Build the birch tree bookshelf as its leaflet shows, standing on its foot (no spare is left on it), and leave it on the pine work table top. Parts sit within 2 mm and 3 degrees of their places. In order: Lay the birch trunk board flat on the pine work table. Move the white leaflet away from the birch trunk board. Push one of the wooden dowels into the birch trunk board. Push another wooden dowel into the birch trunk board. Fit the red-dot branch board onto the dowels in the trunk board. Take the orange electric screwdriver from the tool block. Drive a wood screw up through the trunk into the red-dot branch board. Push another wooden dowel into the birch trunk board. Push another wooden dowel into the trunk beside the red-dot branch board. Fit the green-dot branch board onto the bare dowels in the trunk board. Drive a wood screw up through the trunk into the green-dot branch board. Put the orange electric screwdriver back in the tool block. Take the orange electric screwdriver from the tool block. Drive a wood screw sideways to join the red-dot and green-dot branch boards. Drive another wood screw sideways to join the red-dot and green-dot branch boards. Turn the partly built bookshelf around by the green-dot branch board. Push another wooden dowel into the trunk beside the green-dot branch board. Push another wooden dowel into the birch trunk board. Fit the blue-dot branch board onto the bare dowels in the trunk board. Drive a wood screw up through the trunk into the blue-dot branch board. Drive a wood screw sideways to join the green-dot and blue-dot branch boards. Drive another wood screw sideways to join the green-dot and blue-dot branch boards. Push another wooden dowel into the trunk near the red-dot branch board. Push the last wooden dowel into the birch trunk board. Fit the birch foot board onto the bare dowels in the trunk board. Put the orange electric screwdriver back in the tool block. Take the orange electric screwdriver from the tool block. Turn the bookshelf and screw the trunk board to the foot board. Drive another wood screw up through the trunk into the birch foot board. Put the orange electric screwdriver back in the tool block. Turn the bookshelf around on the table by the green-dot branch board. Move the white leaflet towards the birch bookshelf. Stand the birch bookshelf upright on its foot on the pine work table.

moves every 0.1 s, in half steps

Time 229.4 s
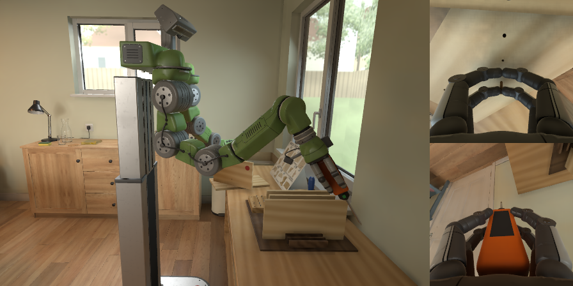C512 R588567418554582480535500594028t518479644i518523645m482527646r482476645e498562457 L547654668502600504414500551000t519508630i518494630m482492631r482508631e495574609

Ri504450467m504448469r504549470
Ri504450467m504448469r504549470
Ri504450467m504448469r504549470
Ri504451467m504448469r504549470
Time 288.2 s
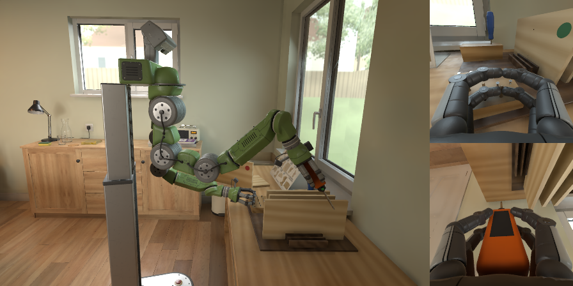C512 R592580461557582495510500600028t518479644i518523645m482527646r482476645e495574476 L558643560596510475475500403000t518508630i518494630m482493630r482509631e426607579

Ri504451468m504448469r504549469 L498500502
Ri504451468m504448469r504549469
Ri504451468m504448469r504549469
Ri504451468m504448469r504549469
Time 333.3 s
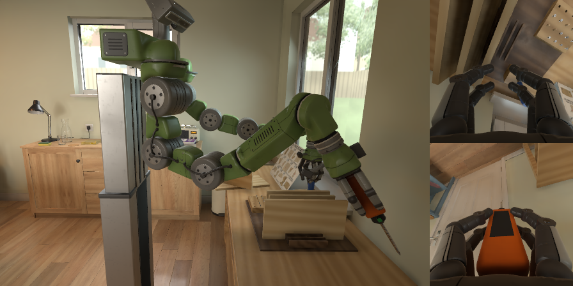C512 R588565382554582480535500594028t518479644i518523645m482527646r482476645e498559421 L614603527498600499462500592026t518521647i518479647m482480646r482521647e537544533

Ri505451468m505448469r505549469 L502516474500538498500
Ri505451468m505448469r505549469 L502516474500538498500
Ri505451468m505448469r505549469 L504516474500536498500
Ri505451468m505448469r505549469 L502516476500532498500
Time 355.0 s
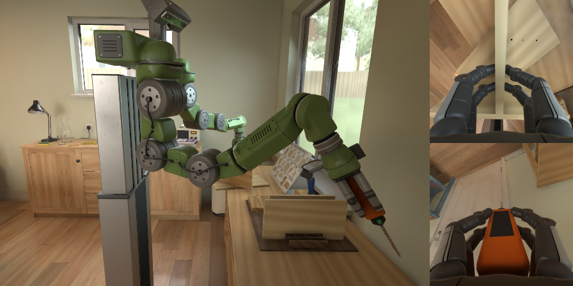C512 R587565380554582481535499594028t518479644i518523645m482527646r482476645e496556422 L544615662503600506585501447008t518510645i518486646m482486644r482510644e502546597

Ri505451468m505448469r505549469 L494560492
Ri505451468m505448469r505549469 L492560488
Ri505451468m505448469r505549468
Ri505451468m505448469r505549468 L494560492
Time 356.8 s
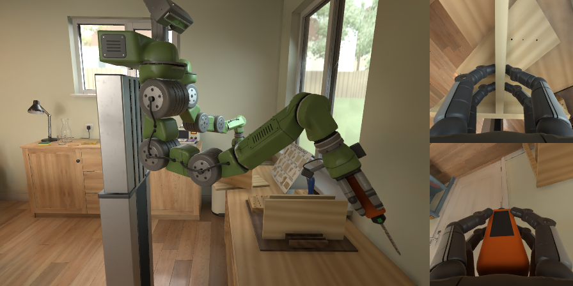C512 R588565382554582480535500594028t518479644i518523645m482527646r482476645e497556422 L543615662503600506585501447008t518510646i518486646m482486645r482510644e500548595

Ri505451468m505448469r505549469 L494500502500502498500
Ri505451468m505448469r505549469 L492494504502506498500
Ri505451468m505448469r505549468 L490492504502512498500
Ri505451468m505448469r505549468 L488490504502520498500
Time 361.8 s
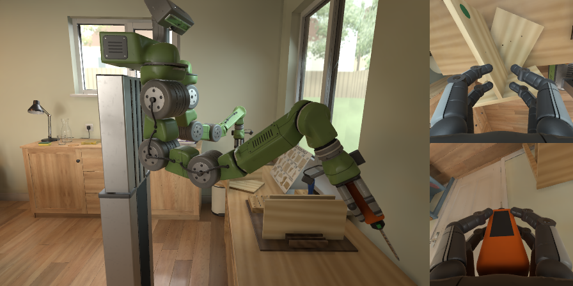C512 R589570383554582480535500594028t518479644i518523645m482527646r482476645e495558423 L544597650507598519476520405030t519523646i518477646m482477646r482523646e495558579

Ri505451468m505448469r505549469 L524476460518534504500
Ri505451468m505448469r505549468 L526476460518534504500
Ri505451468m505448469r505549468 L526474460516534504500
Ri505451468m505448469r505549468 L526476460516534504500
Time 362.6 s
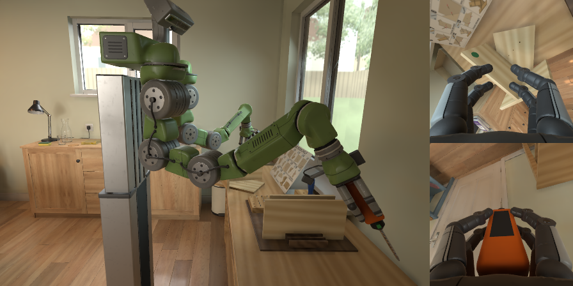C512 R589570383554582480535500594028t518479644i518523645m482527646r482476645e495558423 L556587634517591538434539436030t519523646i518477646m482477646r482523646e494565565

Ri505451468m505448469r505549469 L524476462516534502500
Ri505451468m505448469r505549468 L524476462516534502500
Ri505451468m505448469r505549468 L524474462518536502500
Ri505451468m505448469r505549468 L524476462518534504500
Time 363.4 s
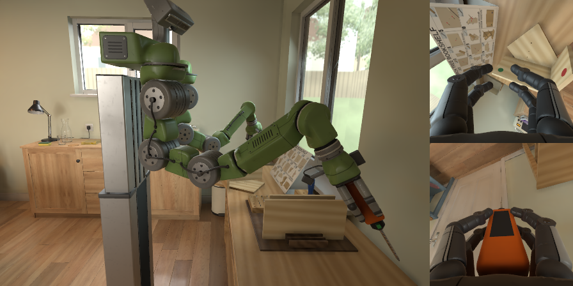C512 R589570383554582480535500594028t518479644i518523645m482527646r482476645e495558423 L568577618534582547411544487030t519523646i518477646m482477646r482523646e493570555

Ri505451468m505448469r505549468 L524476462516536502500
Ri505451468m505448469r505549469 L524476462516536502500
Ri505451468m505448469r505549469 L524476462516534502500
Ri505451468m505448469r505549468 L524476464518534504500
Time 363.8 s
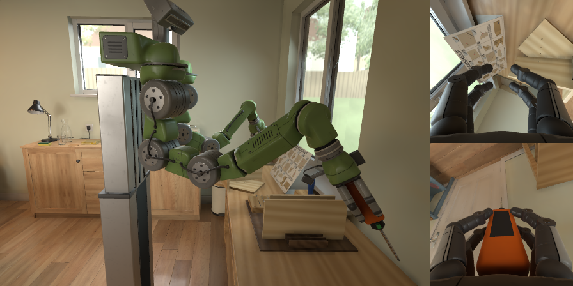C512 R589570383554582480535500594028t518479644i518523645m482527646r482476645e495558423 L573572611543577547410543512030t519523646i518477646m482477646r482523646e492571552

Ri505451468m505448469r505549468 L524476464518534504500
Ri505451468m505448469r505549468 L524476464516534502500
Ri505451468m505448469r505549468 L522474464516534502500
Ri505451468m505448469r505549468 L524474464516534502500
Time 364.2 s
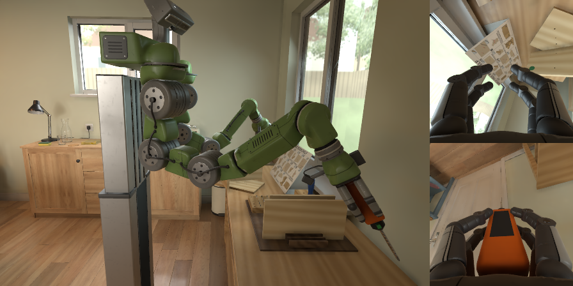C512 R589570383554582480535500594028t518479644i518523645m482527646r482476645e496558423 L579567603553573544416537539030t519523646i518477646m482477646r482523646e493572550

Ri505451468m505448469r505549468 L524474464516534502500
Ri505451468m505448469r505549468 L524476464516536502500
Ri505451468m505448469r505549468 L524476464518536502500
Ri505451468m505448469r505549468 L524474464518534502500
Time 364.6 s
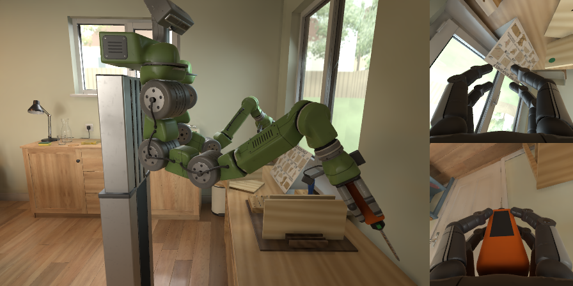C512 R589570383554582480535500594028t518479644i518523645m482527646r482476645e495558423 L586562594563568538430527566030t519523646i518477646m482477646r482523646e494572549

Ri505451468m505448469r505549469 L524474464516534504500
Ri505451468m505448469r505549469 L524474464516534504500
Ri505451468m505448469r505549468 L524476466516534502500
Ri505451468m505448469r505549468 L524474464516536502500
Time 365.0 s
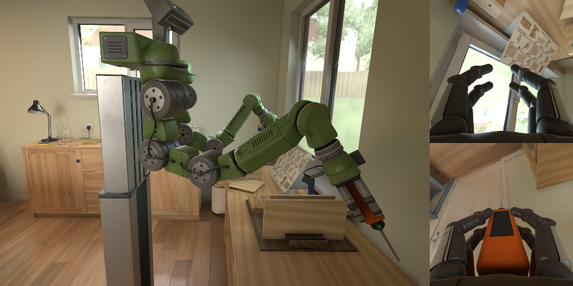C512 R589570383554582480535500594028t518479644i518523645m482527646r482476645e495558423 L591557587568566531446518582030t519523646i518477646m482477646r482523646e497570549

Ri505451468m505448469r505549468 L524474464516536502500
Ri505451468m505448469r505549468 L522476466516534502500
Ri505451468m505448469r505549468 L522478468516530502500
Ri505451468m505448469r505549468 L516480474512526502500
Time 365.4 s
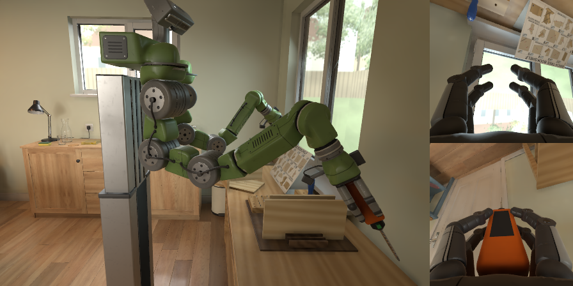C512 R589570383554582480535500594028t518479644i518523645m482527646r482476645e495558423 L597552578574564520470504595030t519523646i518477646m482477646r482523646e501567549

Ri505451468m505448469r505549468 L510486482508518502500
Ri505451468m505448469r505549468 L504492492504510500500
Ri505451468m505448469r505549469
Ri505451468m505448469r505549469
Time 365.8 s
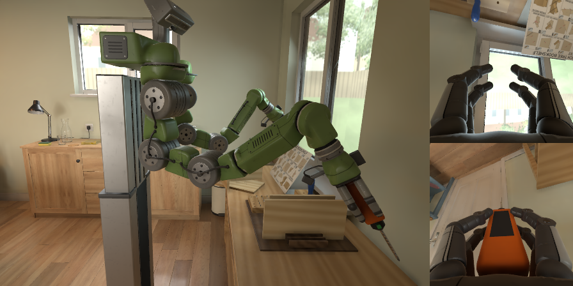C512 R589570383554582480535500594028t518479644i518523645m482527646r482476645e495558423 L599550576575564516479500598030t519523646i518477646m482477646r482523646e503566550

Ri505451468m505448469r505549468
Ri505451468m505448469r505549468
Ri505451468m505448469r505549468 L498498500
Ri505451468m505448469r505549468
Ri505451468m505448469r505549468 L500500500
R498496500i505451468m505448469r505549468 L500502500
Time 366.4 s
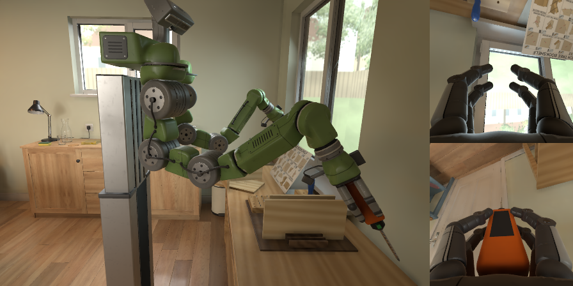C512 R589570383554582480535500594028t518479644i518523645m482527646r482476645e495558423 L599550576575564516479501598030t519523646i518477646m482477646r482523646e503566550

Ri505451468m505448469r505549468
R496496500i505451468m505448469r505549468
Ri505451468m505448469r505549468
Ri505451468m505448469r505549469
Ri505451468m505448469r505549469 B500504506
Ri505451468m505448469r505549468 B499512518
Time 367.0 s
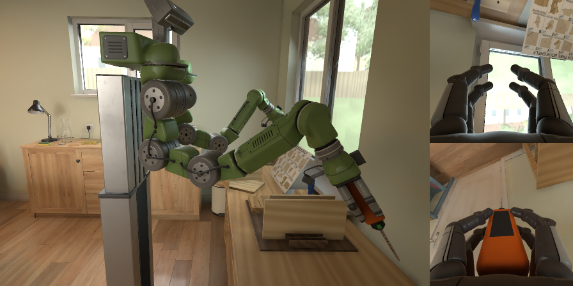C512 R590570384554582481534500594028t518479644i518523645m482527646r482476645e496558424 L599550576575564516478500598030t519523646i518477646m482477646r482523646e502566550

Ri505451468m505448469r505549468 L498500504500500500500 B498523533
Ri505451468m505448469r505549468 B496533546
Ri505451468m505448469r505549468 B495542558
Ri505451468m505448469r505549468 B494548567
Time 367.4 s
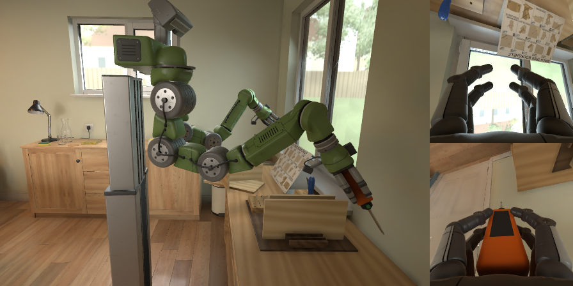C512 R600570415556582488522500598028t518479644i518523645m482527646r482476645e502558444 L586550607572564526466500594030t519523646i518477646m482477646r482523646e492566570

Ri505451468m505448469r505549468 B494552573
Ri505451468m505448469r505549468 B493553575
Ri505451468m505448469r505549468 B493553574
Rt498535481i505451468m505448469r505549469 B493549570
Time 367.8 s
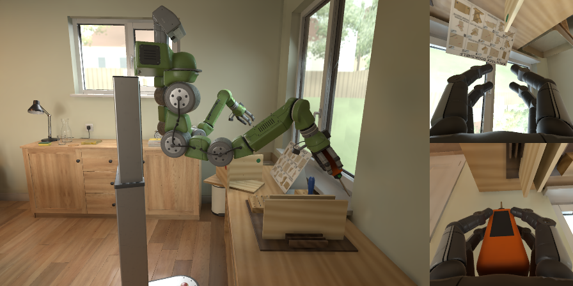C512 R608570474557582500501500600028t518479644i518523645m482527646r482476645e506558479 L552550658565564540447500585030t519523646i518477646m482477646r482523646e470566601

Ri505451468m505448469r505549469 B494544562
Rt499535481i505451468m505448469r505549468 B496536552
Ri505451468m505448469r505549469 B497528539
Ri505451468m505448469r505549469 B498517525
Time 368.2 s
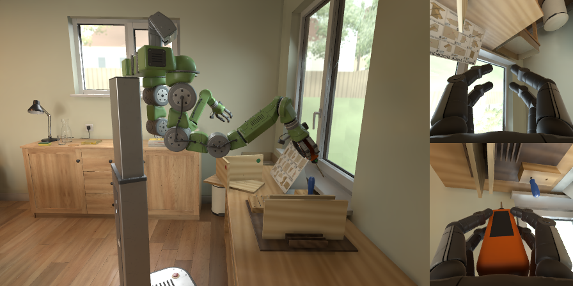C512 R605569516557582508485501599028t518479644i518523645m482527646r482476645e504558505 L521550690558564550434501576030t519523646i518477646m482477646r482523646e449566619

Ri505451468m505448469r505549469
Ri505451468m505448469r505549469
Ri505451468m505448469r505549469
Ri505451468m505448469r505549469
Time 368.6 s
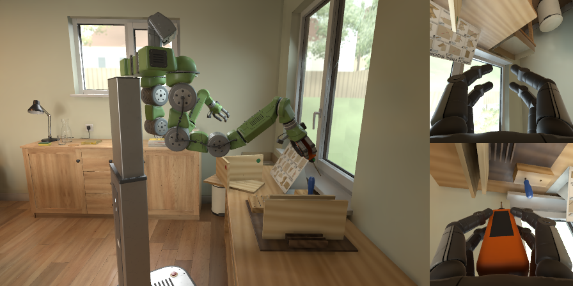C512 R605570519556582510483500599028t518479644i518523645m482527646r482476645e504558507 L519550691557564551433500574030t519523646i518477646m482477646r482523646e447566621

Ri505451468m505448469r505549469
Ri505451468m505448469r505549469
Ri505451468m505448469r505549469
Ri505451468m505448469r505549469 L496498500
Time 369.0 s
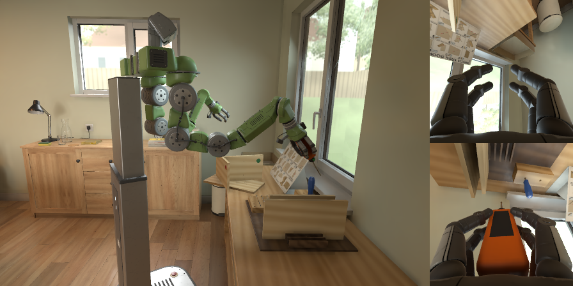C512 R605569520556582510483500599028t518479644i518523645m482527646r482476645e504558507 L518550692557564551433500574030t519523646i518477646m482477646r482523646e447566621

Ri505451468m505448469r505549469
Ri505451468m505448469r505549469
Ri505451468m505448469r505549469
R490506514500500504500i505451468m505448469r505549469
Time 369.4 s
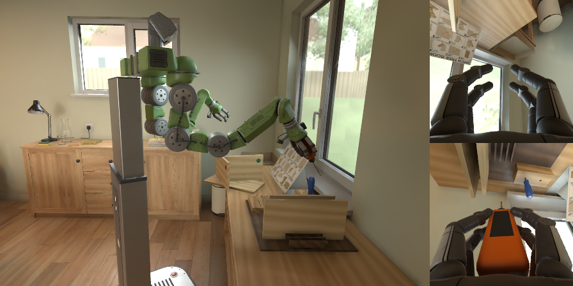C512 R605570519556582510483500599028t518479644i518523645m482527646r482476645e504558507 L518550691557564551433500574030t519523646i518477646m482477646r482523646e447566621

R480522534498500510500i505451468m505448469r505549469
R470538556496500516500i505451468m505448469r505549468
R462548574496500522500i505451468m505448469r505549468
R456554582496500524500i505451468m505448469r505549468
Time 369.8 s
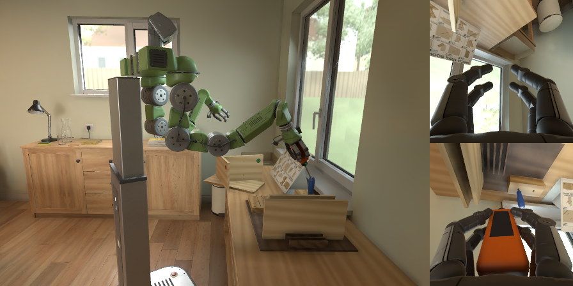C512 R600578530547588508483500599028t518479644i518523645m482527646r482476645e503558511 L518550692557564551433500574030t519523646i518477646m482477646r482523646e447566621

R454552584496500524500i505451468m505448469r505549469
R450550586496500524500i505451468m505448469r505549469
R448546586496500524500i505451468m505448469r505549469
R444544584496500524500i505451468m505448469r505549468
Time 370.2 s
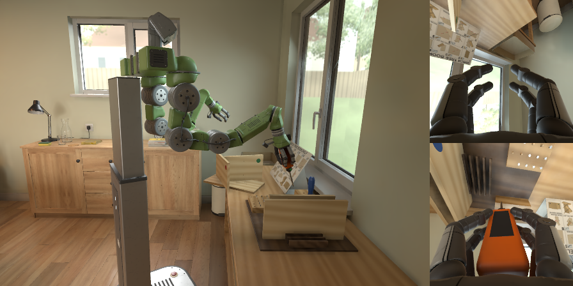C512 R589590548531595504484501599028t518479644i518523645m482527646r482476645e502557518 L518550692557564551433500574030t519523646i518477646m482477646r482523646e447566621

R442542582498500524500i505451468m505448469r505549468
R438540582498500524500i505451468m505448469r505549468
R436536582498500524500i505451468m505448469r505549468
R434534582496498522500i505451468m505448469r505549469
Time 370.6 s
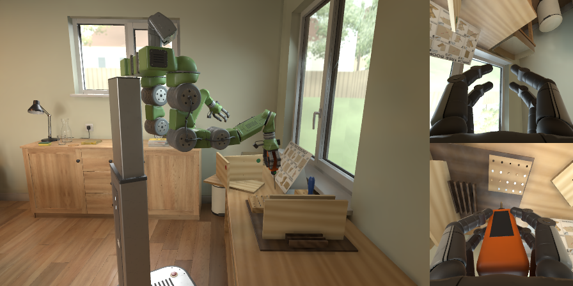C512 R576599566514599501484501599028t518479644i518523645m482527646r482476645e503554525 L518550692557564551433500574030t519523646i518477646m482477646r482523646e447566621

R436532580496498522500i505451468m505448469r505549469
R442532568498500520500i505451468m505448469r505549468
R454530550500500514500i505451468m505448469r505549468
R470528530500500510500i505451468m505448469r505549468
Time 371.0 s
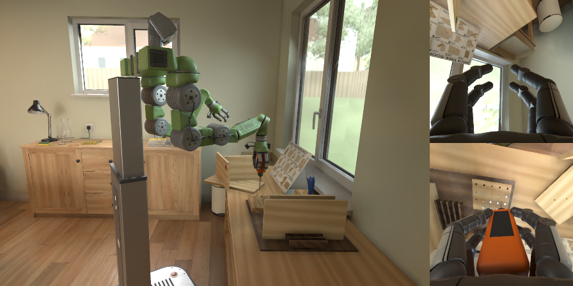C512 R564607580501600498483502599028t518479644i518523645m482527646r482476645e503552533 L518550692557564551433500574030t519523646i518477646m482477646r482523646e447566621

R486526514i505451468m505448469r505549468
R496520502i505451468m505448469r505549468
R498512498i505451468m505448469r505549468
R498506498i505451468m505448469r505549468
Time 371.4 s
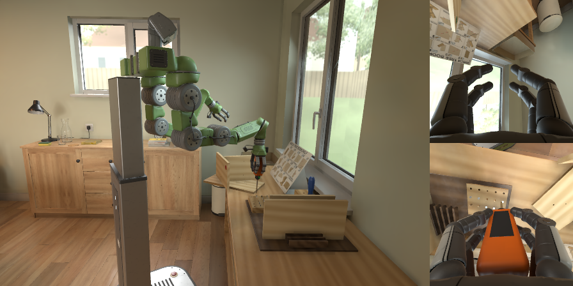C512 R562611582498600498483502599028t518479644i518523645m482527646r482476645e504553534 L518550692557564551433500574030t519523646i518477646m482477646r482523646e447566621

Ri505451468m505448469r505549468
Ri505451468m505448469r505549468
Ri504451468m505448469r504549468
Ri504451468m505448469r504549468
R498498498502500498500i504451468m505448469r504549468
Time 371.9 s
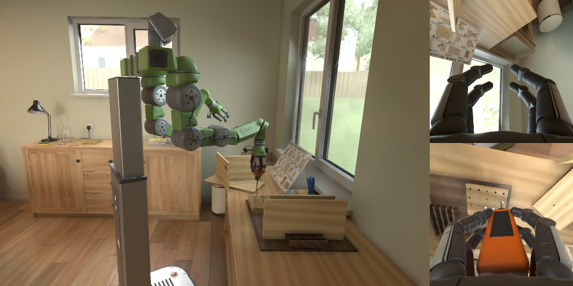C512 R562612582499600498483502599028t518479644i518523645m482527646r482476645e504554534 L518550692557564551433500574030t519523646i518477646m482477646r482523646e447566621

R498500498i504451468m505448469r504549468
R498500498504500496500i504451468m505448469r504549468
R498502500504500494500i504451468m505448469r504549468
R498502500i504451468m505448469r504549468
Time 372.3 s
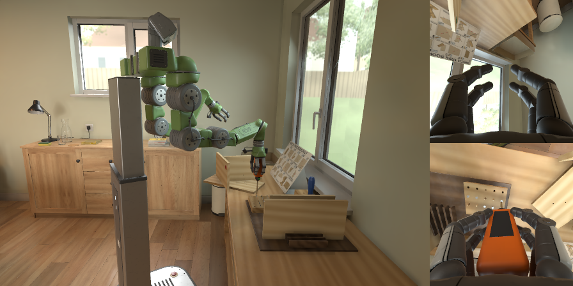C512 R562613583502600500483500599028t518479644i518523645m482527646r482476645e502555533 L518550692557564551433500574030t519523646i518477646m482477646r482523646e447566621

R498500500502500498500i504451468m505448469r504549468
R498500498502500498500i504451468m504448469r504549468
Ri504451468m504448469r504549468
Ri504451468m504448469r504549468
R498498498i504451468m504448469r504549468
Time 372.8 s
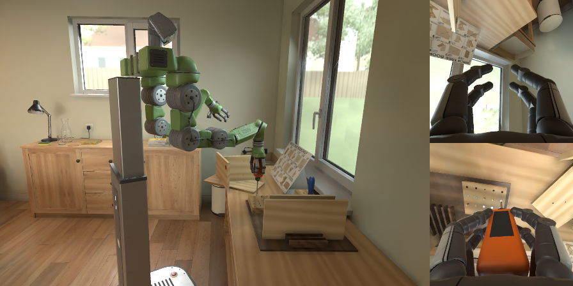C512 R562614583502600501483499599028t518479644i518523645m482527646r482476645e501556532 L518550692557564551433500574030t519523646i518477646m482477646r482523646e447566621

R498502498i504451468m504448469r504549468
R498504498i504451468m504448469r504549468
R498504500i504451468m504448469r504549468
R498504498i504451468m504448469r504549468
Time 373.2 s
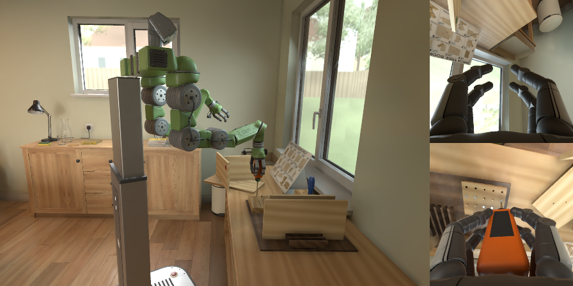C512 R562615583503600501483499599028t518479644i518523645m482527646r482476645e501557532 L518550692557564551433500574030t519523646i518477646m482477646r482523646e447566621

R498506498i504451468m504448469r504549468
R498508498i504451468m504448469r504549468
R498510498i504451468m504448469r504549468
Ri504451469m504448469r504549469
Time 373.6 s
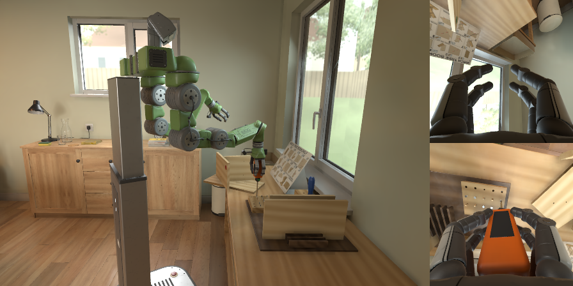C512 R562615583503600501483499599028t518479644i518523645m482527646r482476645e501557532 L518550692557564551433500574030t519523646i518477646m482477646r482523646e447566621

R498512496i504451469m504448469r504549469
Ri504451469m504448469r504549469
Ri504451469m504448469r504549469
Ri504451469m504448469r504549469
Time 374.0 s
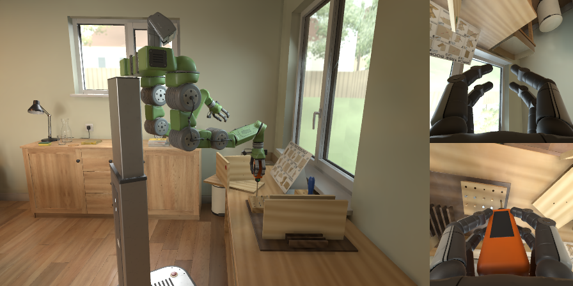C512 R562615583503600501483499599028t518479644i518523645m482527646r482476645e501557532 L518550692557564551433500574030t519523646i518477646m482477646r482523646e447566621

Ri504451469m504448469r504549469
Ri504451469m504448469r504549469
R498506498i504451469m504448469r504549469
R498502498i504451469m504448469r504549469
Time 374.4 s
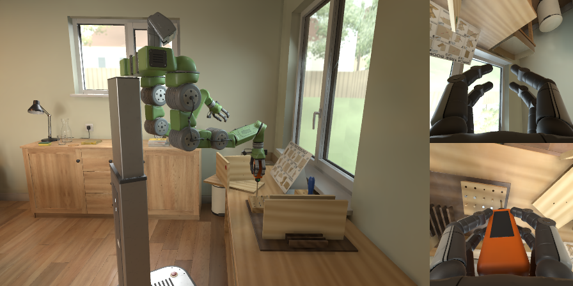C512 R562615583503600501483499599028t518479644i518523645m482527646r482476645e502557532 L518550692557564551433500574030t519523646i518477646m482477646r482523646e447566621

R498498498i504451469m504448469r504549469
R498494496i504451469m504448469r504549469
R498488496i504451469m504448469r504549469
R498480498i504451468m504448469r504549468
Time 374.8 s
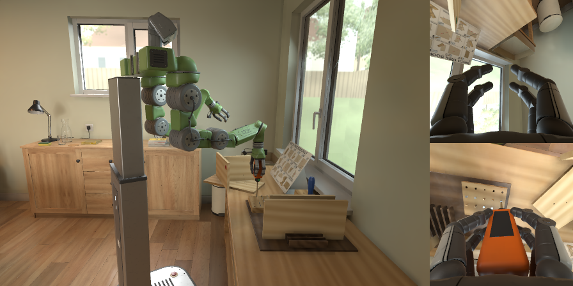C512 R562615583502600501483499599028t518479644i518523645m482527646r482476645e501557532 L518550692557564551433500574030t519523646i518477646m482477646r482523646e447566621

R498472500i504451468m504448469r504549468
R498470498i504451468m504448469r504549468e504494504
R498468498i504451469m504448469r504549469
R500466498i504451469m504448469r504549469
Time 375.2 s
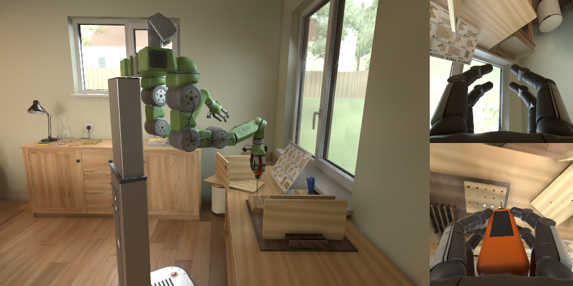C512 R562609583503600501483499599028t518479644i518523645m482527646r482476645e501555532 L518550692557564551433500574030t519523646i518477646m482477646r482523646e447567621

R500464498i504451468m504448469r504549468
R498466498i504451468m504448469r504549468
R498470498i504451468m504448469r504549468
R498478498i504451469m504448469r504549469
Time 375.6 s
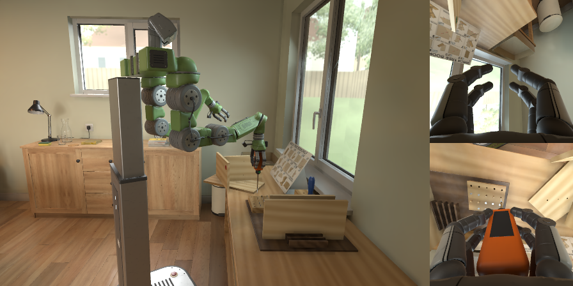C512 R562603583503600501483499599028t518479644i518523645m482527646r482476645e502552532 L518550692557564551433500574030t519523646i518477646m482477646r482523646e447567621

R498486498i504451469m504448469r504549469
Ri504451469m504448469r504549469
Ri504451468m504448469r504549468
Ri504451468m504448469r504549468
Ri504451468m504448469r504549469
